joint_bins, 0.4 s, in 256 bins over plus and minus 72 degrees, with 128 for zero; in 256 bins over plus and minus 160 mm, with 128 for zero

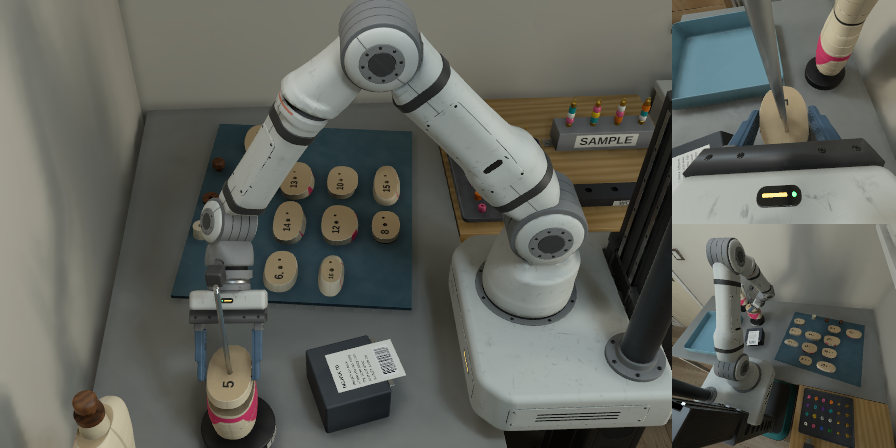R joints 0 35 116 66 53 38, 539 161 161, 2 73 -68, 100 -3 0, 69. Torso joints 538. Base. Camera 404 871 1153, -2 -72 -70, -100 4 0

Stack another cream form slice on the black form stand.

128 132 128 131 127 124 153 128 128 128 128
